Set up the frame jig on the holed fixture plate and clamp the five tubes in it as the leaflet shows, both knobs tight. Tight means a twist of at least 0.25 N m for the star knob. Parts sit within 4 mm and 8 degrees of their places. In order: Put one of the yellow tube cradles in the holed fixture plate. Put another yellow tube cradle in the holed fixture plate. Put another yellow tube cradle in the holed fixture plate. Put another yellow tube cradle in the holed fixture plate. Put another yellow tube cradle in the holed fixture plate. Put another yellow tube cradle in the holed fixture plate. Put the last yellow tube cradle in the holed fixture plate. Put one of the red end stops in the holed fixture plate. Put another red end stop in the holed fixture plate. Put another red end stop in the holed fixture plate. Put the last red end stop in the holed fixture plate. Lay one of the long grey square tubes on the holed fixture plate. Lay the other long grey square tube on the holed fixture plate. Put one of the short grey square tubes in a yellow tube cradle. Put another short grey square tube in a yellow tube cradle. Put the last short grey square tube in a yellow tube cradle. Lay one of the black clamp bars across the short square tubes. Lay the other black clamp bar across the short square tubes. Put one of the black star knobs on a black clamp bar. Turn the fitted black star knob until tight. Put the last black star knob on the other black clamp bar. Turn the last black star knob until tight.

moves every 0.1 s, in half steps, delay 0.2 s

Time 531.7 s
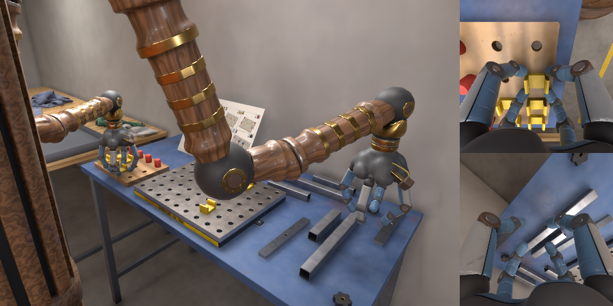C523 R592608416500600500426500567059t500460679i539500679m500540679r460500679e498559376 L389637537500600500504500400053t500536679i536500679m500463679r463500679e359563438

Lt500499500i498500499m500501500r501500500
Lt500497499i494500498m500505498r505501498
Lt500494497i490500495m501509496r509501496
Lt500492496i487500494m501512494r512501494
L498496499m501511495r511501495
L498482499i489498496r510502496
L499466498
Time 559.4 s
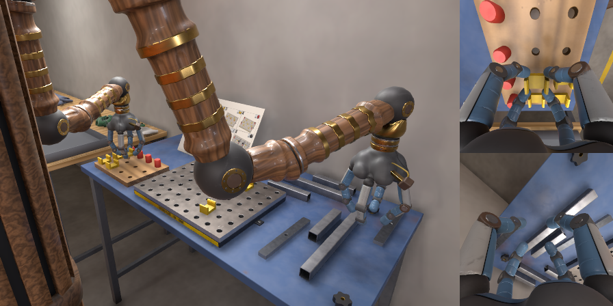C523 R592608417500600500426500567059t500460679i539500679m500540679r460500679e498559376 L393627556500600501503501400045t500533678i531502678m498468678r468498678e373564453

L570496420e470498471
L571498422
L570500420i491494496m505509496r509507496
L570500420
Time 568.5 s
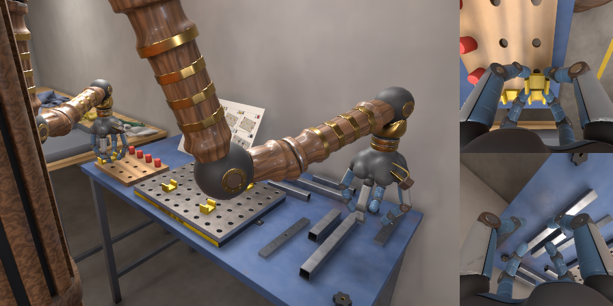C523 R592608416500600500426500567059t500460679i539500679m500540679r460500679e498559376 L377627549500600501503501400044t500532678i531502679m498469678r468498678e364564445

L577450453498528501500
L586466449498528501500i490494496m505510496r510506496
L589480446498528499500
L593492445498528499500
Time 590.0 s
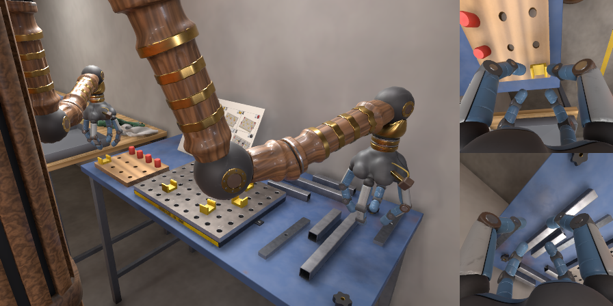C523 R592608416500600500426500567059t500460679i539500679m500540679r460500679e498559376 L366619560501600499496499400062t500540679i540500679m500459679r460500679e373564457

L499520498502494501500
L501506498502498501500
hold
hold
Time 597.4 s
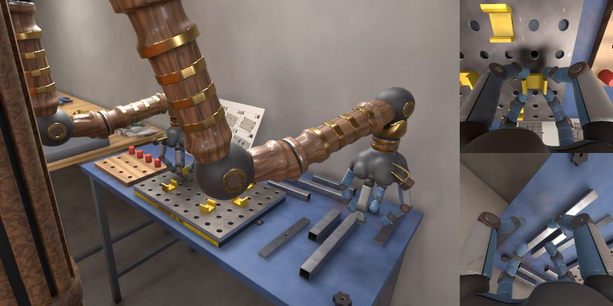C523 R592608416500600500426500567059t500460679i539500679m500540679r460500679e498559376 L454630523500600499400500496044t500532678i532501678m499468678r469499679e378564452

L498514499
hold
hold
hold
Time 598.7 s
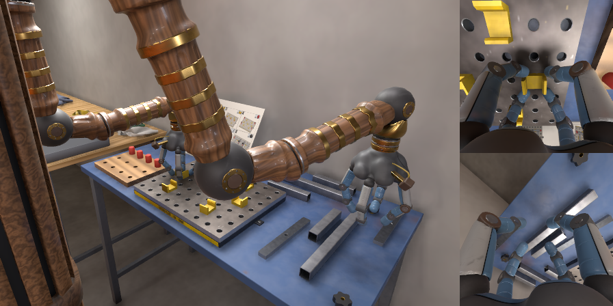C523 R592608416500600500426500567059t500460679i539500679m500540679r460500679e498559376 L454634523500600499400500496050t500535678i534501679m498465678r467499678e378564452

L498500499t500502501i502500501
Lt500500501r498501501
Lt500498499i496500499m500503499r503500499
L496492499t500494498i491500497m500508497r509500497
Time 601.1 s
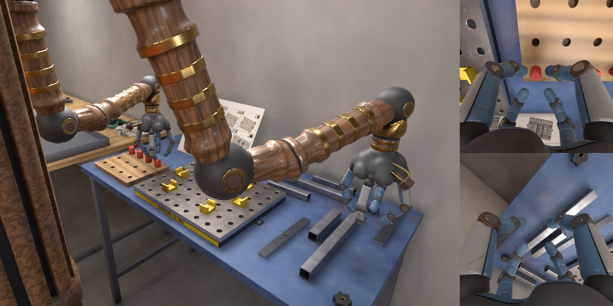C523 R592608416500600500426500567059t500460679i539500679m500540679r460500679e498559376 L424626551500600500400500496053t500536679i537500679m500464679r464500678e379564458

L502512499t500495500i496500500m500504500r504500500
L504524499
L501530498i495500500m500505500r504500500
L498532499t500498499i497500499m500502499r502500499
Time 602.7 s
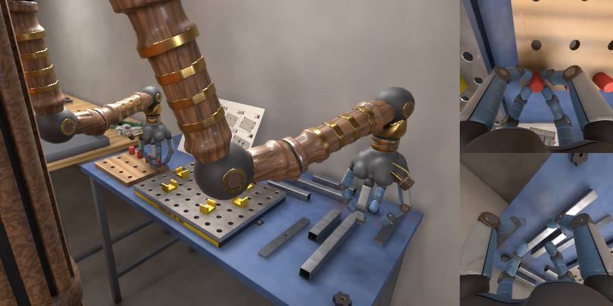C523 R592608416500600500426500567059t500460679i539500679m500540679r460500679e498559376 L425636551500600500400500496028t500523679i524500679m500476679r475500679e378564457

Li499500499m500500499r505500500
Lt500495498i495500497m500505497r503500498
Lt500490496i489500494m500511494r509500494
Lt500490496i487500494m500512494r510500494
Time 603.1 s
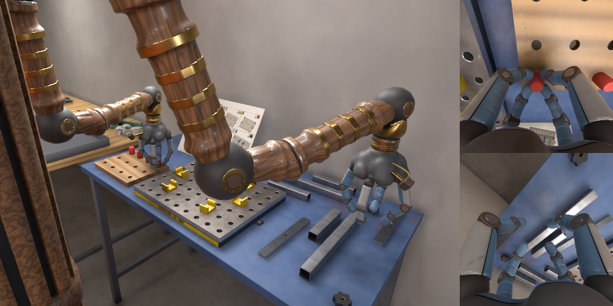C523 R592608416500600500426500567059t500460679i539500679m500540679r460500679e498559376 L425636551500600500400500496027t500523679i522500680m500477679r478500680e378564457

hold
L498490501
L498474501r510500495
L501456498m501512494
L504446493
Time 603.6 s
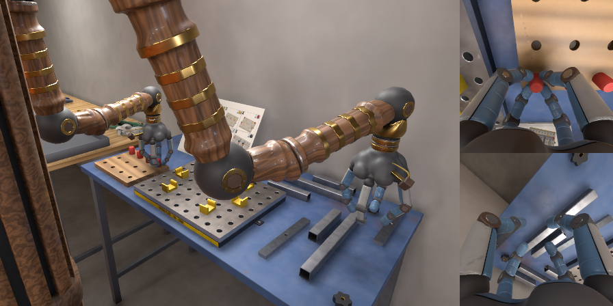C523 R592608416500600500426500567059t500460679i539500679m500540679r460500679e498559376 L425635551500600500400500496023t500521679i521500679m499478679r478500679e378564457

L516442475t500491495i487500493m501514493r511500494
L535440450t500490495i486500493m500515493r513500494
L550448429t500489495i484500492m500516492r514500493
L560466419
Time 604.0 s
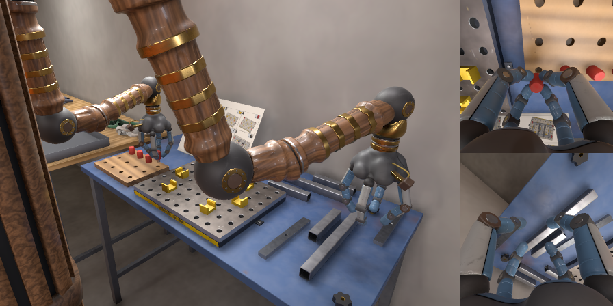C523 R592608416500600500426500567059t500460679i539500679m500540679r460500679e498559376 L427624549501600501400501496023t500521679i521500679m500478679r478500678e378564456

L562482414498500501500
L564490411t500489494m501516492r514499493
L564496411498500501500
L564498413
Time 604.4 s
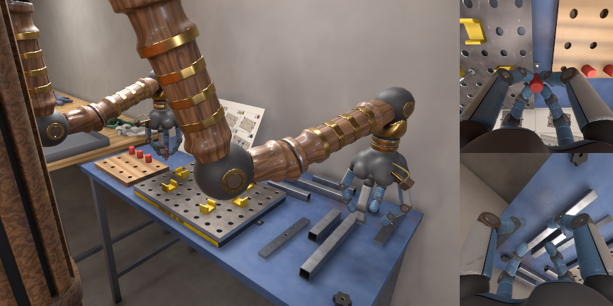C523 R592608416500600500426500567059t500460679i539500679m500540679r460500679e498559376 L439616532500600501400500496023t500520679i521500679m499478679r478500679e374564451

L564500411
L562500412
L562498412
L562498412
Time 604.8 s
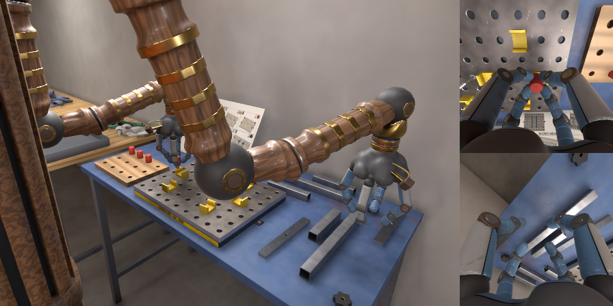C523 R592608416500600500426500567059t500460679i539500679m500540679r460500679e498559376 L454616512499600501400499496023t500520679i521499679m499478679r479500679e373565448

L562498414
L562498414
L562498414
L562498414
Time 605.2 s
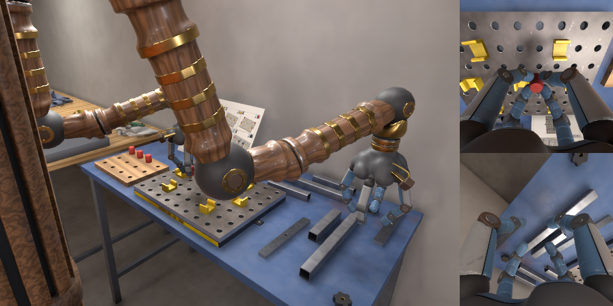C523 R592608416500600500426500567059t500460679i539500679m500540679r460500679e498559376 L469616492499600501400499496022t500520679i520500679m500478679r478500679e376565448

L562498414
L562498412i485499492m500517491r513500494
L562502412
L562508414
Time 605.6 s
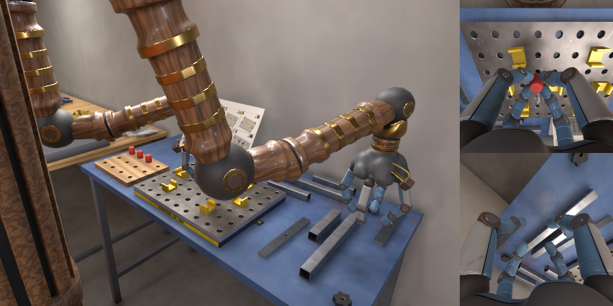C523 R592608416500600500426500567059t500460679i539500679m500540679r460500679e498559376 L485616470499600501400499496022t500520679i520500679m500478679r478500679e386564450

L558516419e552492495
L551526427
L542534438
L522534465499498498500
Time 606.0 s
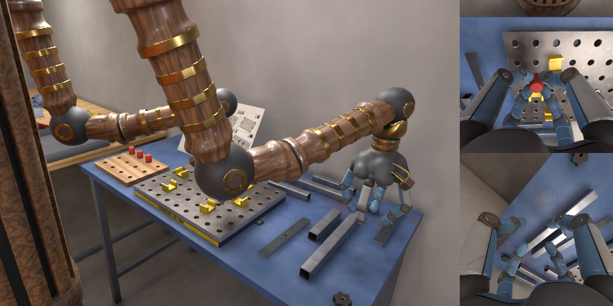C523 R592608416500600500426500567059t500460679i539500679m500540679r460500679e498559376 L497619454499600501400499495022t500520679i520499679m499478679r478500679e394563450

L505524488r513499493
hold
L496500501
hold
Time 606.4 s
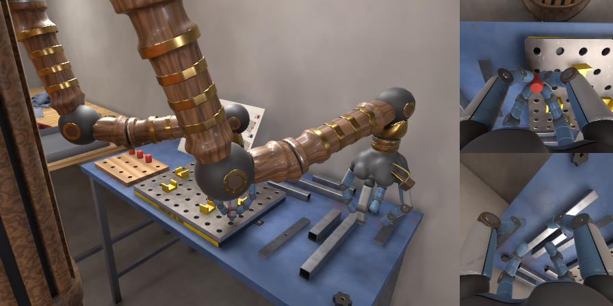C523 R592608416500600500426500567059t500460679i539500679m500540679r460500679e498559376 L504626445499600501400499495022t500520679i520499679m499478679r478500679e400562449

hold
L494502502499500498500
L492506500
L494508500499500498500
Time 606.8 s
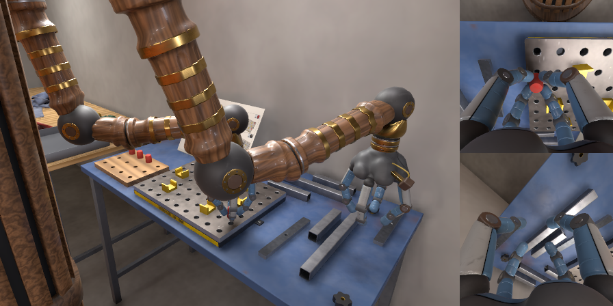C523 R592608416500600500426500567059t500460679i539500679m500540679r460500679e498559376 L504626445500600501400500495022t500520679i520499679m499478679r478500679e399562449

L496508499t499490495r513498494
L496512499
L498514499
L498516501
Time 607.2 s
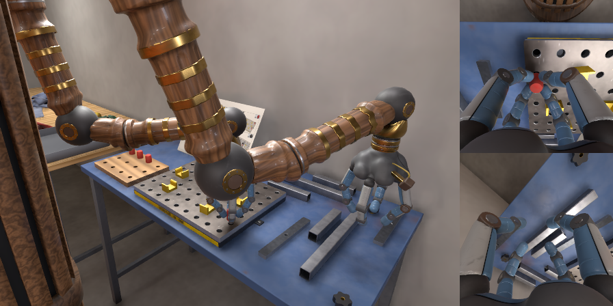C523 R592608416500600500426500567059t500460679i539500679m500540679r460500679e498559376 L503629445501600500400501495022t500520679i520499679m499478679r478500679e398562449

L498514501
L496508501
hold
hold
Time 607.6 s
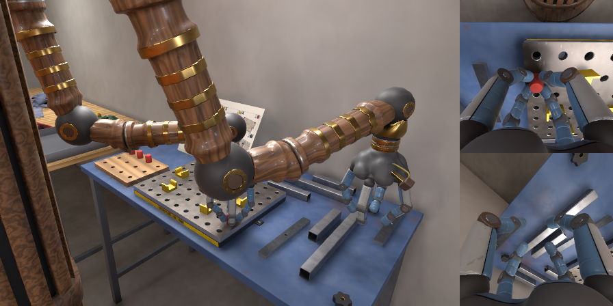C523 R592608416500600500426500567059t500460679i539500679m500540679r460500679e498559376 L503632445501600500400501495022t500520679i520500679m499478679r478500679e398562449

L498504501t499492496i489499494m500513493r509498495
Lt500497499i496500498m500505498r503499499
Lt500501500i501500500m500499500r499500500
Lt500501500i501500500m500499500r499500500
Lt500502500i502500500m500498500r498500500
Lt500502500i502500500m500498500r498500500
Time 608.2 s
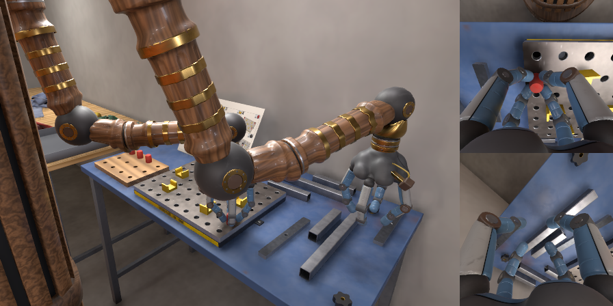C523 R592608416500600500426500567059t500460679i539500679m500540679r460500679e498559376 L503632445501600500400501495024t500521679i521500679m499478679r477500679e398562449

Lt500506500i506500500m500494500r495500500
Lt500508500i508500500m500493500r493500500
hold
hold
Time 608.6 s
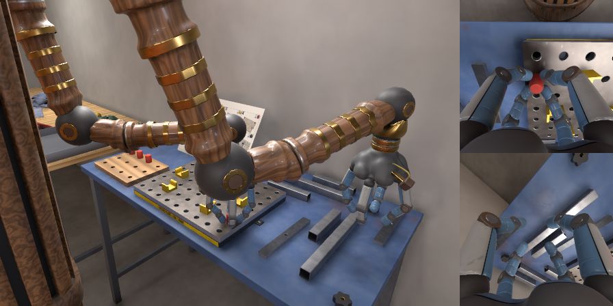C523 R592608416500600500426500567059t500460679i539500679m500540679r460500679e498559376 L503633445501600500400501495030t500524679i524500679m499475679r475500679e398562449

hold
Lm501500500
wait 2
L496494501
L496480501
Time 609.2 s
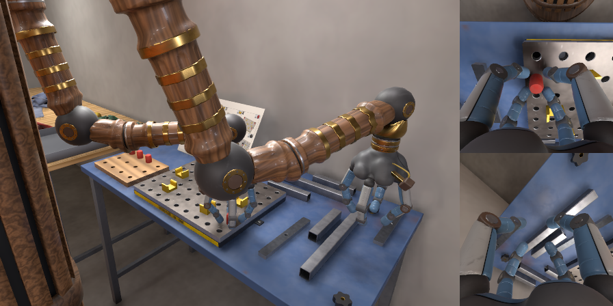C523 R592608416500600500426500567059t500460679i539500679m500540679r460500679e498559376 L503633445501600500400501495042t500531679i531500679m500469679r469500679e398562449

L496466501
L493456504
L487452514
L469458539
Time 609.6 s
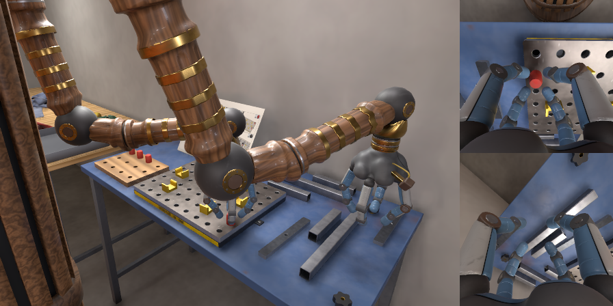C523 R592608416500600500426500567059t500460679i539500679m500540679r460500679e498559376 L503627445501600500400501495042t500531679i531500679m500469679r469500679e398562449

L449468565
L436482581
L432490588
L428496589
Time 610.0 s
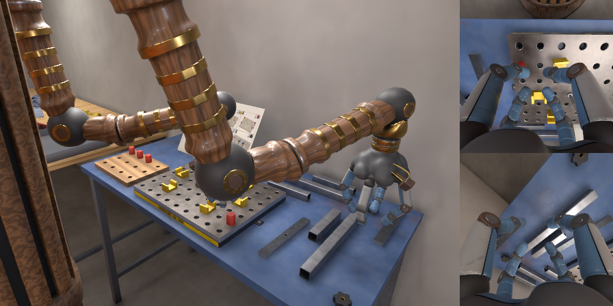C523 R592608416500600500426500567059t500460679i539500679m500540679r460500679e498559376 L495619455501600500400501495042t500531679i531500679m500469679r469500679e392563449

L428498589501500502500
L430500588
L432500588
L432500588
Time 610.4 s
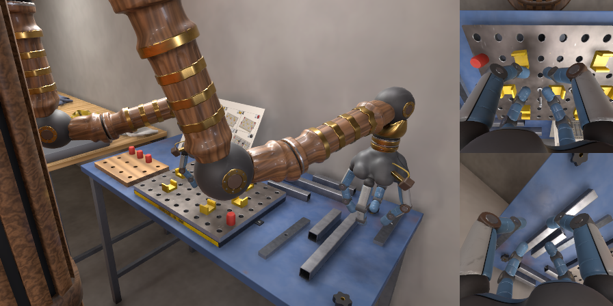C523 R592608416500600500426500567059t500460679i539500679m500540679r460500679e498559376 L480618475501600499400501495042t500531679i531500679m500469679r469500679e380564449

L430500588
L430500588
L429500586
L429500586
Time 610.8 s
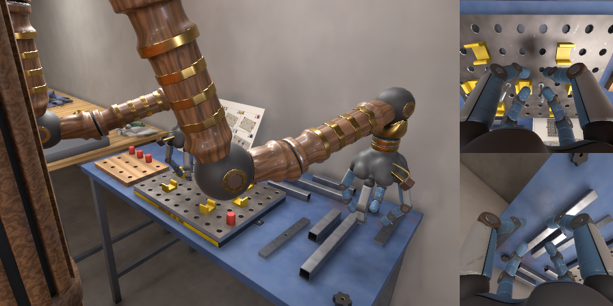C523 R592608416500600500426500567059t500460679i539500679m500540679r460500679e498559376 L465618495501600499400501495042t500531679i531500679m500469679r469500679e373565448

L430500588
L430500588
L431500586501500502500
L431500586
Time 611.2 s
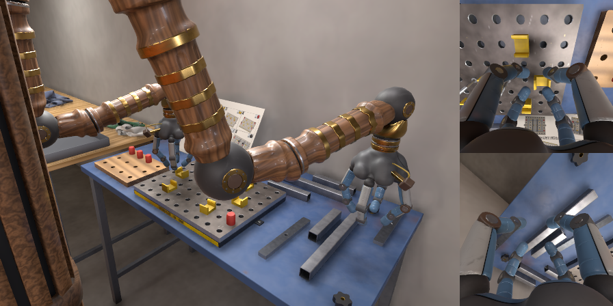C523 R592608416500600500426500567059t500460679i539500679m500540679r460500679e498559376 L449618515501600499400501495042t500531679i531500679m500469679r469500679e370565448

L432500588
L432500588
L431500586
L431502586
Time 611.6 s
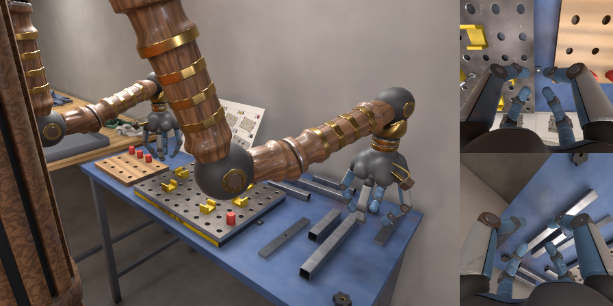C523 R592608416500600500426500567059t500460679i539500679m500540679r460500679e498559376 L434619534501600499400501495042t500531679i531500679m500469679r469500679e373565451

L431508586
L436516579502500501500
L444522570
L463528547
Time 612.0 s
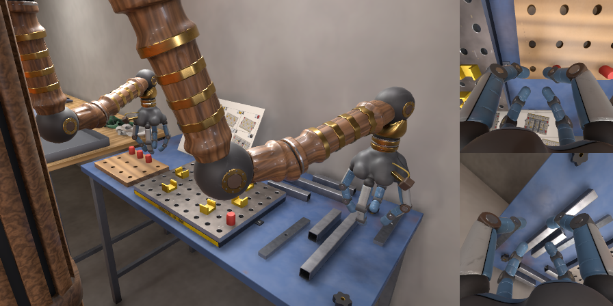C523 R592608416500600500426500567059t500460679i539500679m500540679r460500679e498559376 L419620554501600498400501495042t500531679i531500679m500469679r469500679e379564458

L479528524
L492516508
L498504501
hold
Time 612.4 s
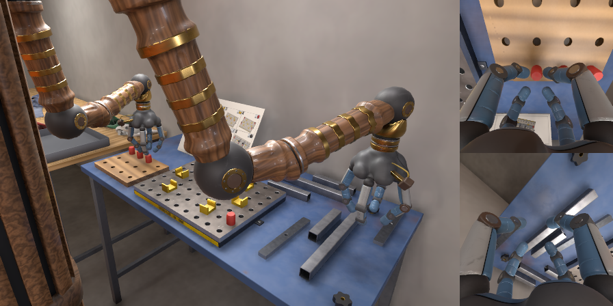C523 R592608417500600500426500567059t500460679i539500679m500540679r460500679e498559376 L412626563500600499400500495042t500531679i531500679m500469679r469500679e383563464

hold
hold
hold
hold
L499498498
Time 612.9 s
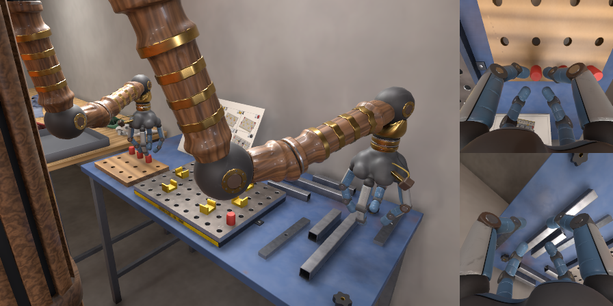C523 R592608416500600500426500567059t500460679i539500679m500540679r460500679e498559376 L412627563500600500400500495042t500531679i531500679m500469679r469500679e382563463

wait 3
L497518497
L497536497
L497542497
L498538499
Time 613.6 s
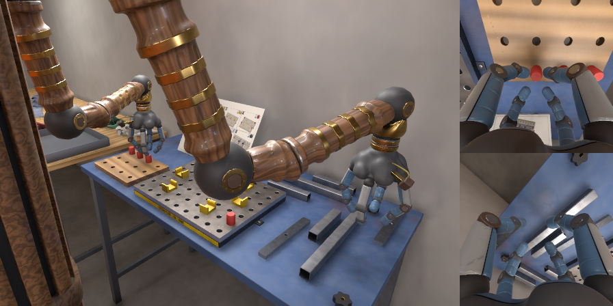C523 R592608416500600500426500567059t500460679i539500679m500540679r460500679e498559376 L412628563500600499400500495042t500531679i531500679m500469679r469500679e382563463

L498522499
hold
hold
Lt500496500i497500500m500503500r503500500
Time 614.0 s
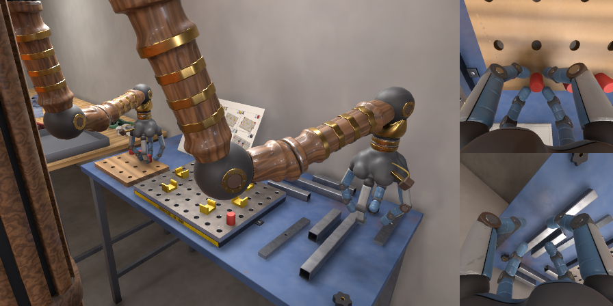C523 R592608416500600500426500567059t500460679i539500679m500540679r460500679e498559376 L412636562500600499400500495042t500531679i531500679m500469679r469500679e382563463

Lt500494500i494500500m500506500r506500500
Lt500494500
Lt500494500i494500500m500506500r506500500
Lt500494500i494500500m500506500r506500500
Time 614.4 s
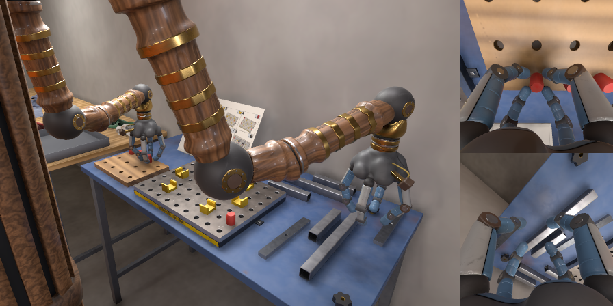C523 R592608416500600500426500567059t500460679i539500679m500540679r460500679e498559376 L412636562500600500400500495037t500528679i529500679m500472679r471500679e382563463

Lt500494500i494500500m500506500r506500500
Lt500499499i494500499m500506499r506500499
Lt500496497i495500497m500505497r505500497
Lt500491495i490500494m500511494r510500494
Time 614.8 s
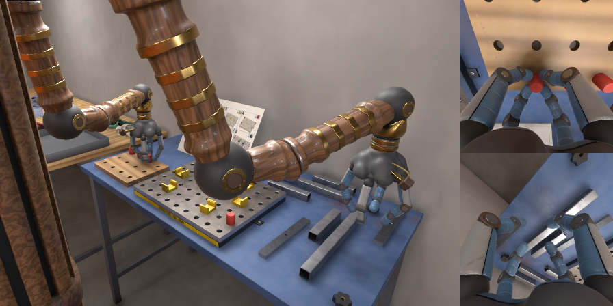C523 R592608416500600500426500567059t500460679i539500679m500540679r460500679e498559376 L412636562500600500400500495025t500522680i522500680m500478680r478500680e382563463

Lt500487494i485500491m500515491r515500491
L499496498m500516491r516500491
L499482498r515501492
L499466498
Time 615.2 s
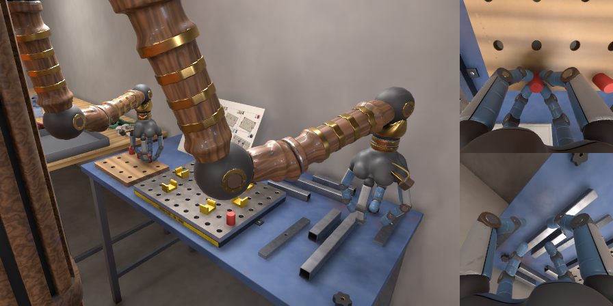C523 R592608416500600500426500567059t500460679i539500679m500540679r460500679e498559376 L412636562500600500400500495023t500521679i521500679m500478679r479499679e382563463

L503454497
L510446491
L529440478
L553442464
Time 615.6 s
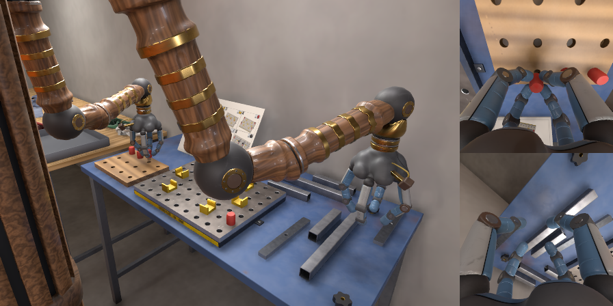C523 R592608416500600500426500567059t500460679i539500679m500540679r460500679e498559376 L413628562500600500400500495023t500521679i521500679m500479679r479500679e382563462

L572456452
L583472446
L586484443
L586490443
